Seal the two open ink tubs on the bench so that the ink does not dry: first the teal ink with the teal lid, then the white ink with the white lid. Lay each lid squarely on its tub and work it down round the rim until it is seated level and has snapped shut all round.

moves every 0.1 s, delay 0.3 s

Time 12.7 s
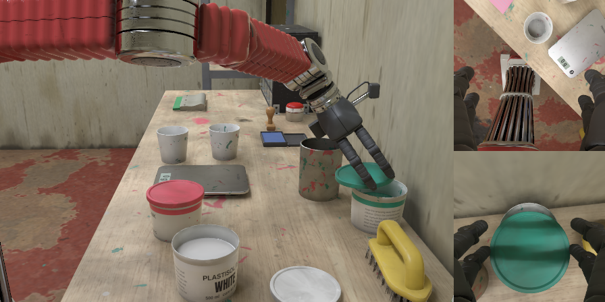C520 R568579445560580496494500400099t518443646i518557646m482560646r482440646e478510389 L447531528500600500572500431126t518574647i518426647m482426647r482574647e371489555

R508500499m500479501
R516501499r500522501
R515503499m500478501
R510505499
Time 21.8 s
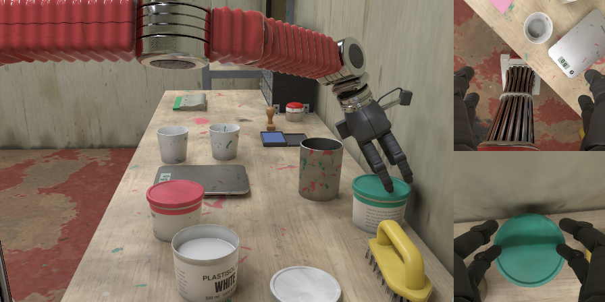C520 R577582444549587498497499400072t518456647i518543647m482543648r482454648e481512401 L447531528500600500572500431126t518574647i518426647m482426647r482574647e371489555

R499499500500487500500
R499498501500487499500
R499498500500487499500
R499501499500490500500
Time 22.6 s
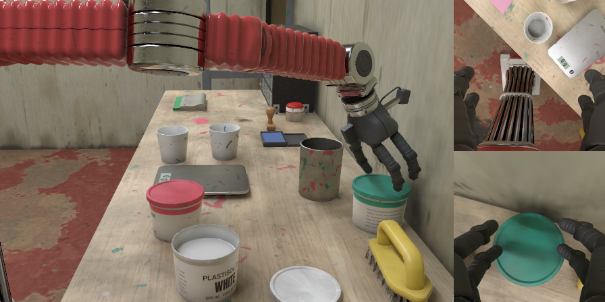C520 R577583445546587515532500405072t518456647i518543647m482544647r482456647e480514395 L447531528500600500572500431126t518574647i518426647m482426647r482574647e371489555

R502520499
R502521499m500496501
hold
R501517498m500495502r500497502
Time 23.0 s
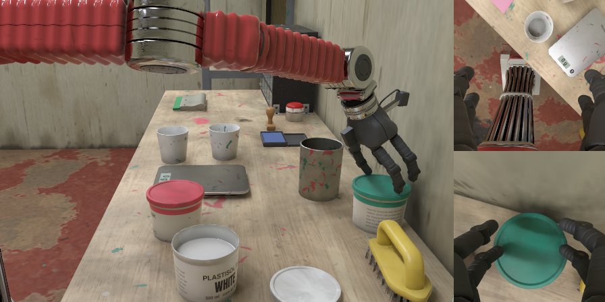C520 R577583446547587517533500406072t518456647i518543647m482547645r482458646e480514397 L446531528500600500572500431126t518574647i518426647m482426647r482574647e371489555

R500509498m500494502
R500502498m500494503r500496502
R499495498m500494502
R499492499r500497501
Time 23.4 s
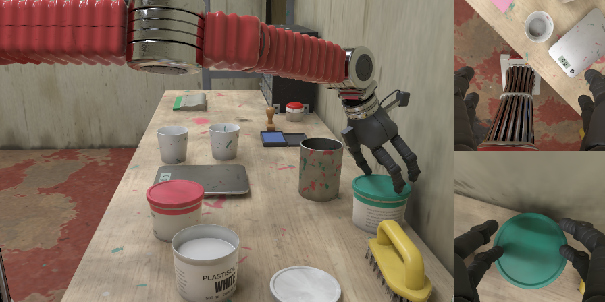C520 R577583446546587516533500406072t518456647i518543647m482546646r482457646e480514397 L446531528500600500572500431126t518574647i518426647m482426647r482574647e371489555

Rm500498500r500500501
R499496499m500502499r500502499
Rm500503499r500502499
hold
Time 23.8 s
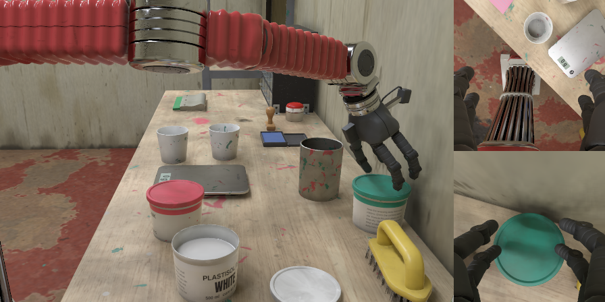C520 R577581445546588516533500406072t518456647i518543647m482541648r482454647e480513395 L447531528500600500572500431126t518574647i518426647m482426647r482574647e371489555

R497497497t500497500i500504500m500505500r500496500
R493495493500500501500t500493500i500508500m500508500r500493500
R486494484499500503500t500490500i500511500m500511500r500490500
R478495474498501505500t500489500i500512500m500512500r500489500
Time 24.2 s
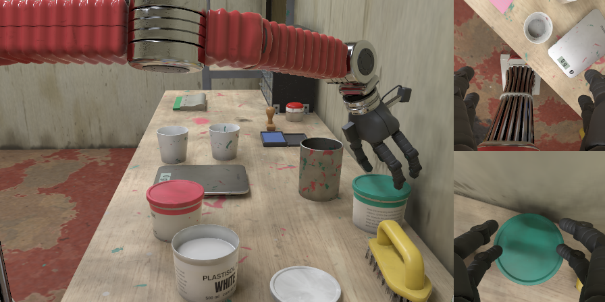C520 R576581445546587516533500406073t518455647i518544647m482544647r482455647e480513395 L447531528500600500572500431126t518574647i518426647m482426647r482574647e371489555

R471496468498501506500t500489500i500512500m500512500r500488500
R467497463498501509500t500489500i500512500m500512500r500488500
R467497462497501511500t500489500i500511500m500512500r500488500
R467498462497501511500t500492500i500508500
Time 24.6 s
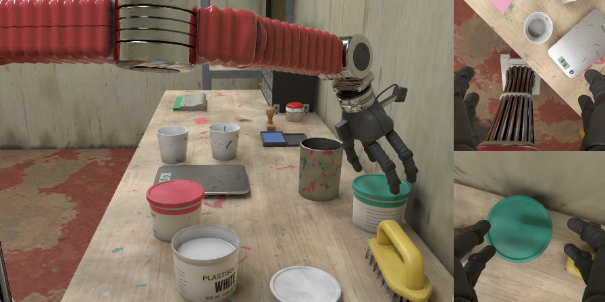C520 R569580437541590514532500405095t518444647i518555647m482555647r482445647e478512387 L447531528500600500572500431126t518574647i518426647m482426647r482574647e371489555

R466499461496501512500
R467499461496501512500
R467499463496501512500
R466500462496501512500
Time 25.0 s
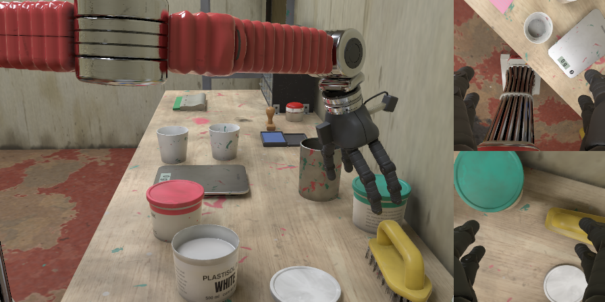C520 R553579419526596509530500405122t518431647i518569647m482569647r482431647e469514369 L447531528500600500572500431126t518574647i518426647m482426647r482574647e371489555

R467505462496501511500
R469512463497501510500
R473521468497501509500
R481529479498501506500e491507492
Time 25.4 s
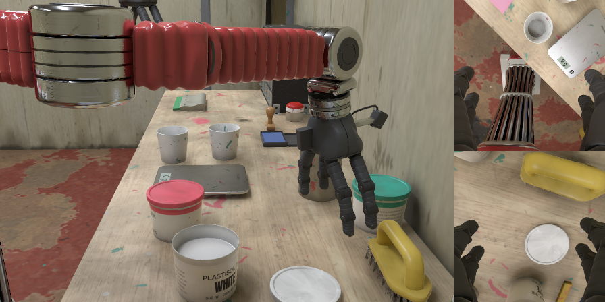C520 R538580403510599503529500404122t518431647i518569647m482569647r482431647e462516359 L447531528500600500572500431126t518574647i518426647m482426647r482574647e371489555

R488530487e496507497
R495524494500500501500
R499513498
R499505500
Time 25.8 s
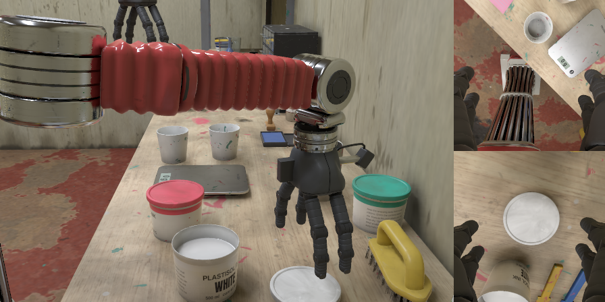C520 R529592392501600500528500404122t518431647i518569647m482569647r482431647e457519354 L447531528500600500572500431126t518574647i518426647m482426647r482574647e371489555

hold
hold
hold
R500507499
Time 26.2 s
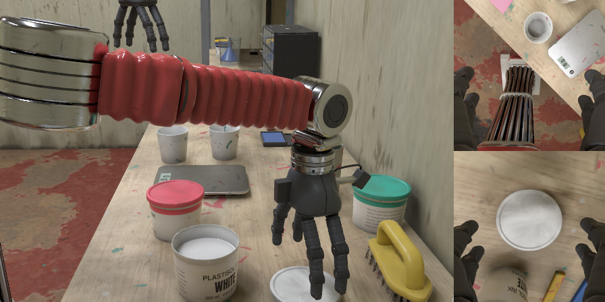C520 R529596392500600500528500404122t518431647i518569647m482569647r482431647e457519355 L447531528500600500572500431126t518574647i518426647m482426647r482574647e371489555

R500516499
R501520499
R501519500
R499515500
R499509500500500500500
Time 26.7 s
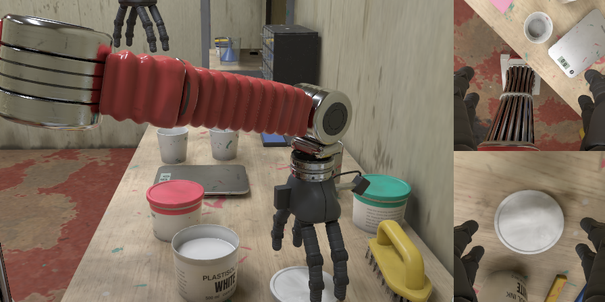C520 R529601392500600500528500404122t518431647i518569647m482569647r482431647e459519356 L447531528500600500572500431126t518574647i518426647m482426647r482574647e371489555

R499504499
R500501499
R500500500
hold
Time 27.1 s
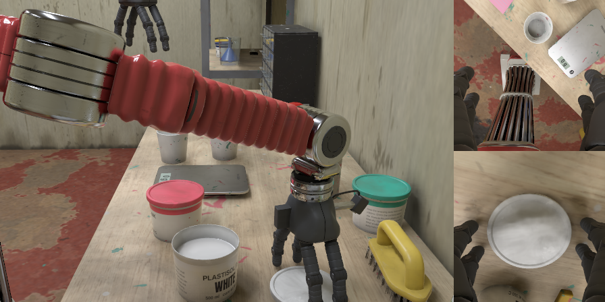C520 R529607392500600500528500404122t518431647i518569647m482569647r482431647e460519357 L447531528500600500572500431126t518574647i518426647m482426647r482574647e371489555

hold
Rt500502500i500499500r500501500
Rt500506500i500495500m500496500r500505500
Rt500509500i500492500m500492500r500508500
Rt500511500i500490500m500489500r500510500
R499499499i500489500m500489500r500511500
Rt500506500i500495500m500496500r500504500
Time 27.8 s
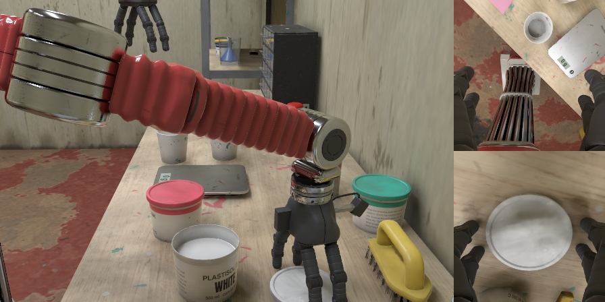C520 R529607392500600500528500404119t518433647i518568647m482569647r482432647e460519358 L447531528500600500572500431126t518574647i518426647m482426647r482574647e371489555

Rt500498500i500495500m500501500r500505500
Rt500497501i500495501m500495501r500505501
Rt500503501i500487501m500486501r500512501
Rt500510502i500479501m500478501r500521501
